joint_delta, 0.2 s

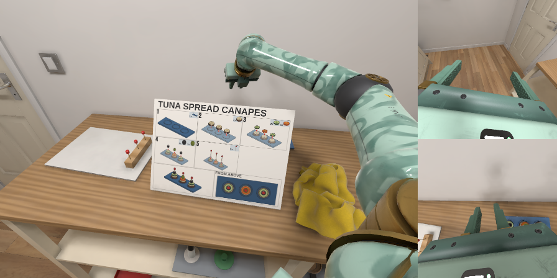R joints 92 66 -78 74 79 -78 -113, 616 -579 244, 57 -37 -74, -54 -84 1, 28. L joints 141 9 91 140 -25 -112 75, 280 572 324, 82 39 -43, 37 -92 -12, 110. Torso joints 365. Base. Head -38 38. Camera 124 -54 534, 62 -49 -61, -62 -78 0

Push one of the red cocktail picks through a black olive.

R500500500499500500500500 B524530500
